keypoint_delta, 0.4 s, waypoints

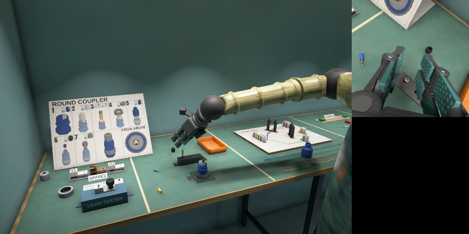R 11 383 882, -49 73 48, 70 0 71, 30. Camera 496, -1 31 95, 100 2 0

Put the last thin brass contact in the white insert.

R500503501506500505496500495
